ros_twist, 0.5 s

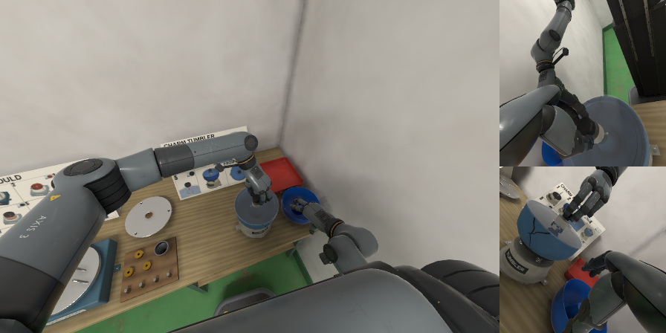R 345 -288 153, 33 -1 -94, 90 28 32, 96, tips 17 -13 122, 29 106 123, 6 107 125, -13 40 67. L 440 -126 223, 0 1 -100, 82 58 1, 26, tips 16 -27 123, 26 -71 125, 6 -69 124, -13 -40 61. Base. Head -14 49. Camera 126 -19 771, 64 -16 -75, -25 -97 0

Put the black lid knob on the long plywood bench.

right_twist: {linear: {x: 0.000, y: 0.000, z: 0.000}, angular: {x: 0.00, y: 0.00, z: 0.00}}
right_gripper: {position: 0.096}
right_thumb: {thumb_x: 0.000, thumb_y: 0.000, thumb_z: 0.000}
right_index: {index_x: 0.000, index_y: 0.000, index_z: 0.000}
right_middle: {middle_x: 0.000, middle_y: 0.000, middle_z: 0.000}
right_ring: {ring_x: 0.000, ring_y: 0.000, ring_z: 0.000}
left_twist: {linear: {x: -0.001, y: 0.001, z: 0.000}, angular: {x: 0.00, y: 0.00, z: 1.55}}
left_gripper: {position: 0.011}
left_thumb: {thumb_x: 0.000, thumb_y: 0.000, thumb_z: 0.000}
left_index: {index_x: 0.000, index_y: 0.000, index_z: 0.000}
left_middle: {middle_x: 0.000, middle_y: 0.000, middle_z: 0.000}
left_ring: {ring_x: 0.000, ring_y: -0.001, ring_z: -0.006}
cmd_vel: {linear: {x: 0.000, y: 0.000}, angular: {z: 0.000}}
head: {pan: 0.00, tilt: 0.00}
